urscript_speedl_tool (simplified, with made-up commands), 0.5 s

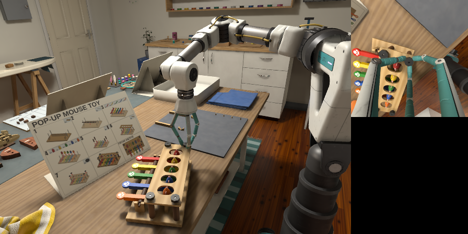R 24 503 786, 0 100 -1, 92 0 -38, 21, tips 0 -17 199, 14 8 199, -15 10 199. Base. Camera 612, -2 44 90, 100 4 0

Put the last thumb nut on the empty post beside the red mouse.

speedl(in_tool([-0.002, 0.001, -0.001, 0.01, -0.01, 2.21]), a=5)
rq_move(246)
set_thumb([0.000, 0.000, 0.000])
set_index([0.000, 0.000, 0.000])
set_middle([-0.002, -0.003, 0.000])
set_base([0.000, 0.000, 0.000])
